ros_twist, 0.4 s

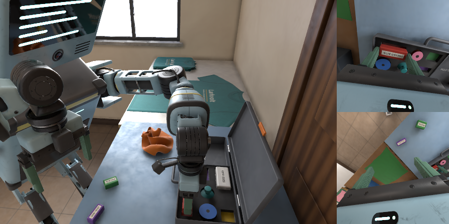R 412 -130 242, 0 0 -100, 0 100 0, 110. L 607 93 62, -1 2 -100, -49 87 2, 71. Base. Camera 818 -294 603, -51 70 -50, 81 59 0

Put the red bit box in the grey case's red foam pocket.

right_twist: {linear: {x: 0.000, y: 0.000, z: 0.000}, angular: {x: 0.00, y: 0.00, z: 0.00}}
right_gripper: {position: 0.110}
left_twist: {linear: {x: 0.001, y: 0.000, z: -0.041}, angular: {x: 0.00, y: 0.00, z: 0.00}}
left_gripper: {position: 0.062}
cmd_vel: {linear: {x: 0.000, y: 0.000}, angular: {z: 0.000}}
